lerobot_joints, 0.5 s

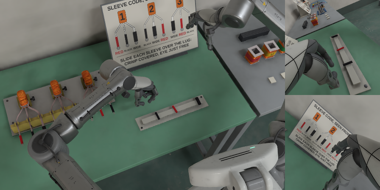R joints 67 76 -29 102 -104 93 -143, 599 -314 306, 0 0 -100, 100 0 0, 104, tips 9 -10 133, 25 112 135, 7 113 135, -11 113 131. L joints 73 32 -62 97 103 -65 -14, 553 -81 70, -27 -1 -96, 2 100 -1, 5, tips 17 -35 122, 19 -66 124, 7 -47 80, -11 -43 72. Torso joints 640. Base. Camera 8 316 1211, 44 -30 -85, -49 -87 6
{"right_j1.pos": 67.3, "right_j2.pos": 75.7, "right_j3.pos": -29.2, "right_j4.pos": 101.9, "right_j5.pos": -103.8, "right_j6.pos": 92.7, "right_j7.pos": -142.8, "right_grip.pos": 100, "right_thumb_x.pos": 8.8, "right_thumb_y.pos": -10.0, "right_thumb_z.pos": 133.1, "right_index_x.pos": 24.9, "right_index_y.pos": 112.2, "right_index_z.pos": 134.9, "right_middle_x.pos": 6.5, "right_middle_y.pos": 112.7, "right_middle_z.pos": 135.3, "right_ring_x.pos": -11.4, "right_ring_y.pos": 113.1, "right_ring_z.pos": 131.3, "left_j1.pos": 72.6, "left_j2.pos": 31.7, "left_j3.pos": -61.8, "left_j4.pos": 97.4, "left_j5.pos": 102.6, "left_j6.pos": -64.7, "left_j7.pos": -13.6, "left_grip.pos": 5, "left_thumb_x.pos": 17.2, "left_thumb_y.pos": -35.4, "left_thumb_z.pos": 122.4, "left_index_x.pos": 18.7, "left_index_y.pos": -65.7, "left_index_z.pos": 123.9, "left_middle_x.pos": 6.8, "left_middle_y.pos": -47.1, "left_middle_z.pos": 80.2, "left_ring_x.pos": -10.8, "left_ring_y.pos": -43.3, "left_ring_z.pos": 71.6, "t1.pos": 639.9, "forward.pos": 0.0, "left.pos": 0.0, "turn_left.pos": 0.0}

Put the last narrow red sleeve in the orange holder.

{"right_j1.pos": 67.4, "right_j2.pos": 75.6, "right_j3.pos": -29.3, "right_j4.pos": 101.9, "right_j5.pos": -103.9, "right_j6.pos": 92.7, "right_j7.pos": -142.7, "right_grip.pos": 100, "right_thumb_x.pos": 8.8, "right_thumb_y.pos": -9.9, "right_thumb_z.pos": 133.1, "right_index_x.pos": 24.9, "right_index_y.pos": 112.2, "right_index_z.pos": 134.9, "right_middle_x.pos": 6.5, "right_middle_y.pos": 112.7, "right_middle_z.pos": 135.4, "right_ring_x.pos": -11.4, "right_ring_y.pos": 113.0, "right_ring_z.pos": 131.4, "left_j1.pos": 74.9, "left_j2.pos": 21.4, "left_j3.pos": -65.7, "left_j4.pos": 94.0, "left_j5.pos": 94.8, "left_j6.pos": -60.9, "left_j7.pos": -4.8, "left_grip.pos": 5, "left_thumb_x.pos": 17.4, "left_thumb_y.pos": -35.2, "left_thumb_z.pos": 122.5, "left_index_x.pos": 18.6, "left_index_y.pos": -65.6, "left_index_z.pos": 123.9, "left_middle_x.pos": 6.7, "left_middle_y.pos": -47.2, "left_middle_z.pos": 80.4, "left_ring_x.pos": -10.8, "left_ring_y.pos": -43.3, "left_ring_z.pos": 71.7, "t1.pos": 639.9, "forward.pos": 0.0, "left.pos": 0.0, "turn_left.pos": 0.0}
